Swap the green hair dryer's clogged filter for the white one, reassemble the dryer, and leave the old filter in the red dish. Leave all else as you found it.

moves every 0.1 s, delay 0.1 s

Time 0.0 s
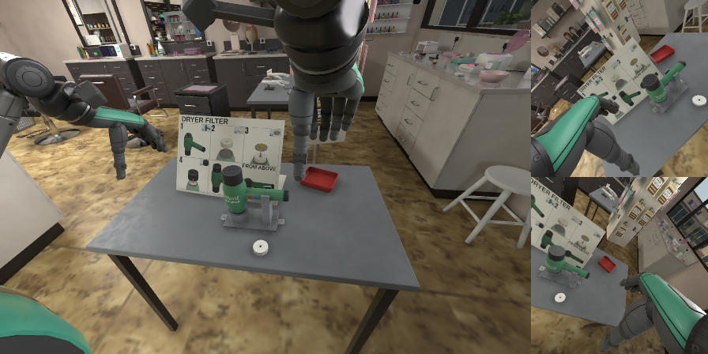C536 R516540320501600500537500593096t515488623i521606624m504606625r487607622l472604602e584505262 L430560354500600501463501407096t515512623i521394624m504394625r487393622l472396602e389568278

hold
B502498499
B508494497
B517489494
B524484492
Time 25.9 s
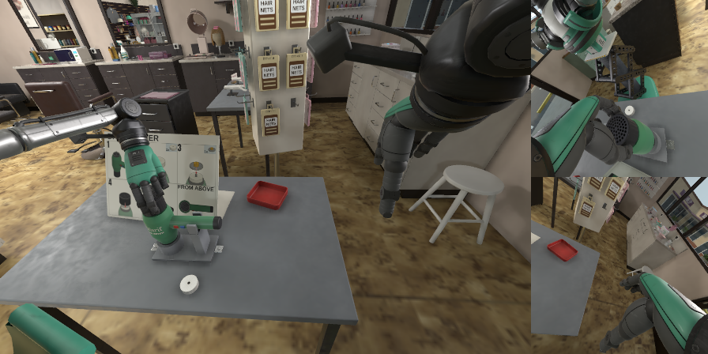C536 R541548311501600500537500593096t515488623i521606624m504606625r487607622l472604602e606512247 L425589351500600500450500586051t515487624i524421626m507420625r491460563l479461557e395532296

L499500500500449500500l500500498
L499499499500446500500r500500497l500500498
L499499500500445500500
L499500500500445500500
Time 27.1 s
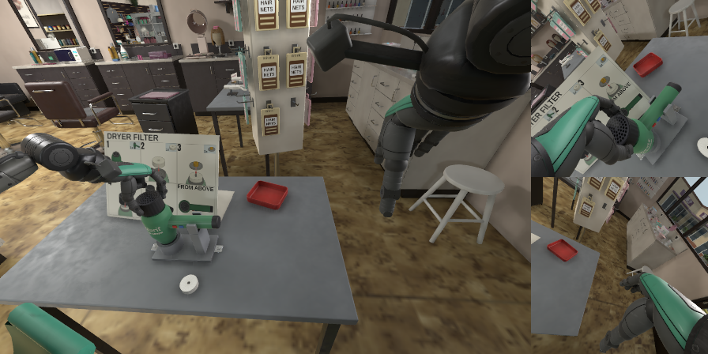C536 R541548311501600500538500593096t515488623i521606624m504606625r487607622l472604602e606512247 L425588351500600499470499405050t516487625i523422625m506421625r490459557l478459551e377550255

L500500500499446501500e504490531
L500500500499445501500
L500500500499444501500
L500500500499444501500
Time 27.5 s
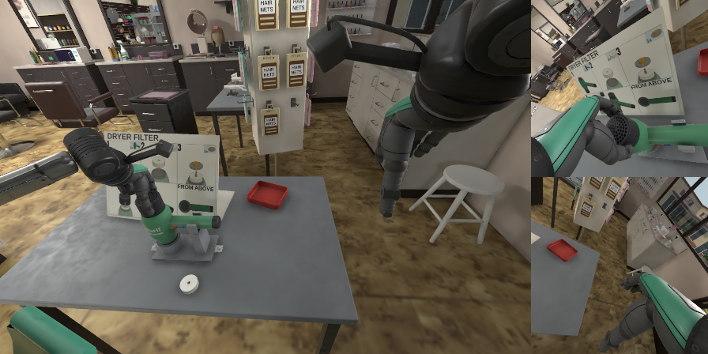C536 R541548311501600500538500593096t515488623i521606624m504606625r487607622l472604602e606512247 L425588351500600500547500412050t515487625i523422625m506421625r490457556l478459551e378546266

L500500500499445501500
L500500500499446501500
Re499500500 L501500500499448500500e525480538
Re500501500 L501500499499449500500e526472532
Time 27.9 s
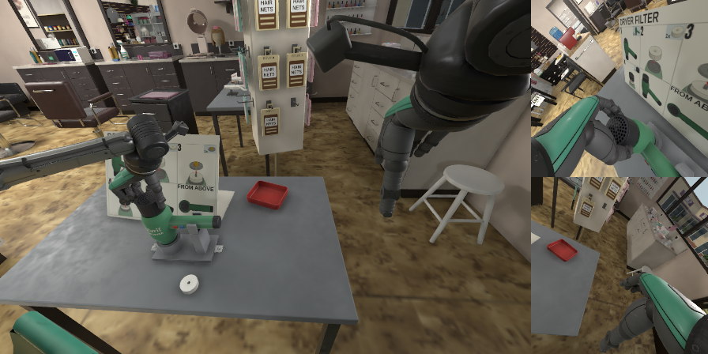C536 R541548311501600500538499593096t515488623i521606624m504606625r487607622l472604602e606512247 L425588351500600500599500483050t515487624i523422625m506421625r490457556l478459551e389535290

L500500500500447501500e527469527
L500499500500454501500e522476519
L500499500500469500500
L500499500500481500500
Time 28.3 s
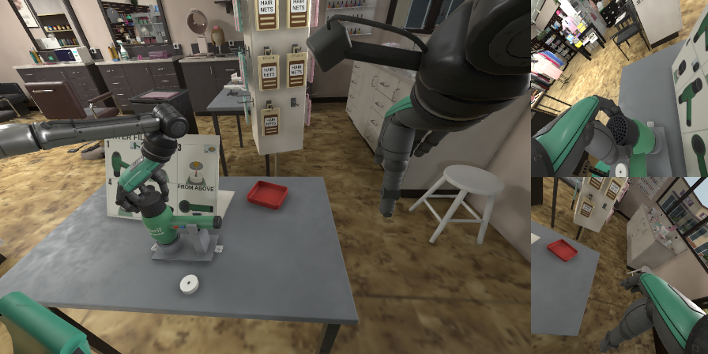C536 R541548311501600500537500593096t515488623i521606624m504606625r487607622l472604602e606512247 L425588351500600500586500550050t515487624i523422625m506421625r490457556l478459551e398526298

L501500499500485500500e506494504
L501500499500486500500e512477504
L500499500500490500500e513475504
hold
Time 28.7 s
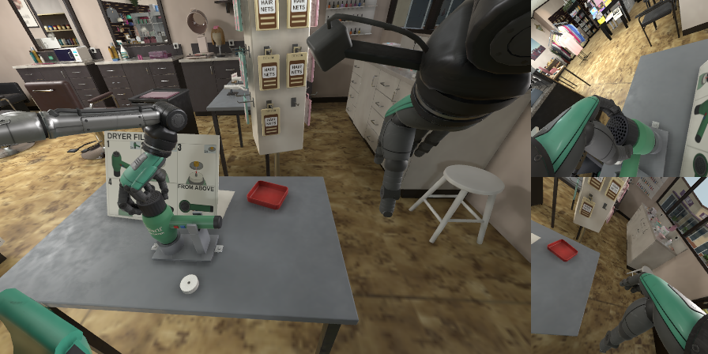C536 R541548311501600500537499593096t515488623i521606624m504606625r487607622l472604602e606512247 L425588351500600500574500567050t515487624i524422625m506421625r490457556l478459551e401522300

hold
hold
hold
hold
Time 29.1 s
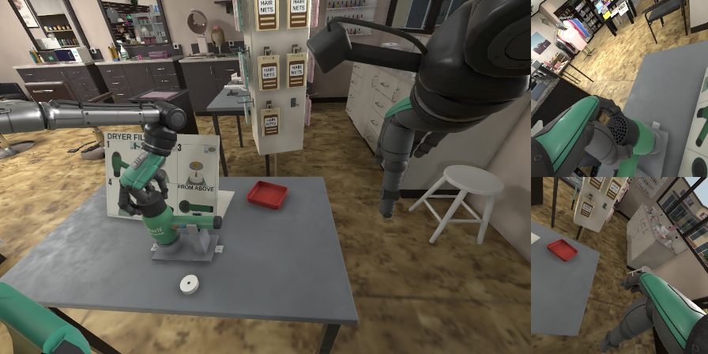C536 R541548311501600500537500593096t515488623i521606624m504606625r487607622l472604602e606512247 L425588351500600500572500570050t515487624i523422625m506421625r490457556l478459551e403519300

hold
L500498499
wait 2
L501498499500501500500t501474495i499513498m501513497
Lt500489499i500505500m500506499
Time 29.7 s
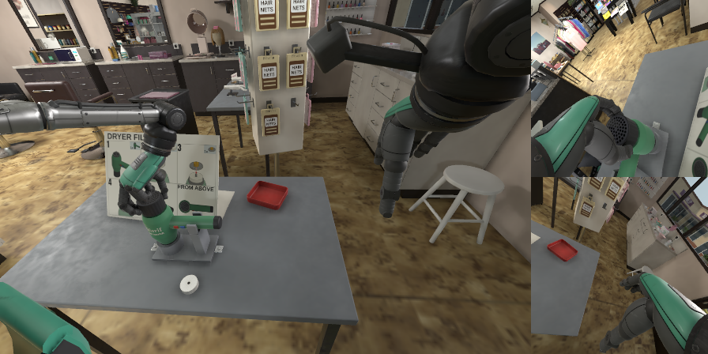C536 R541548311501600500537500593096t515488623i521606624m504606625r487607622l472604602e606512247 L425588351500600500572500570050t515487624i523422625m506421625r490457556l478459551e402519300

L500499499500502500500t500501500i500499500m499500500e497505499
L500499500500503500500t500501500m499499500e497507500
L500499500500504500500t500501500i500498500m500498500e497507500
L500499499500506500500t499501500i500498500m500498500e497504499
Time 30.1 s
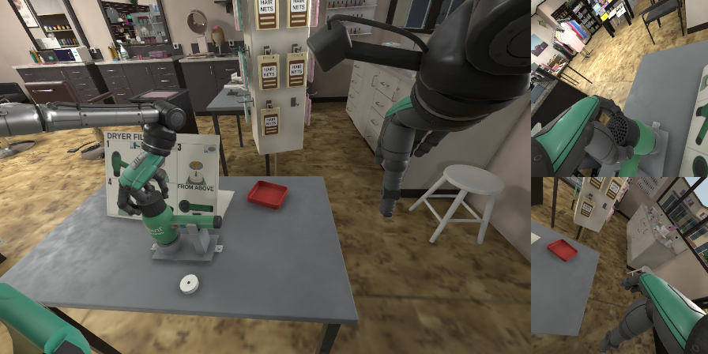C536 R541548311501600500538500593096t515488623i521606624m504606625r487607622l472604602e606512247 L425588351500600500574500567055t516489624i524420625m505419626r490457556l478459551e401521300

L501500499500517500500t499504500i500496500m500496500e492511496
L501500499500530500500t499507500i500494500m500494500r500501502l501502503
L499501499500542500500t500504500m501496500r500502506l500502505e480519485
L500500500500551499500t500501500r500502504l500501504
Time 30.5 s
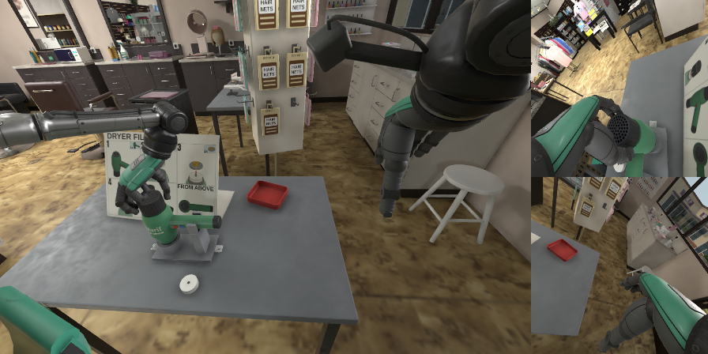C536 R541548311501600500537500593096t515488623i521606624m504606625r487607622l472604602e606512247 L425588351500600500588500547062t515493625i524416625m505415626r490457556l479459551e398524298

L500500499500554499500r500503504l500500502e472528471
L501500499500554499500r500502503l500500502
L500500500500554500500t500499500r500501503
L500499501501554500500r500500502e476531454
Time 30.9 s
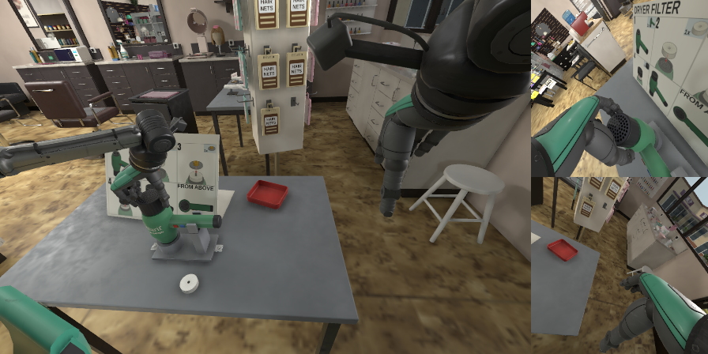C536 R541547311501600500537500593096t515488623i521606624m504606625r487607622l472604602e606512247 L425588350501600499596499471066t515494625i524413625m506413626r490461562l478460556e387535286

L499500499501554499500r500500502l501500502
L498499498500555499500r500500502
L499501499500555499500
L500501501501554499500r500499501l500500501e496520463
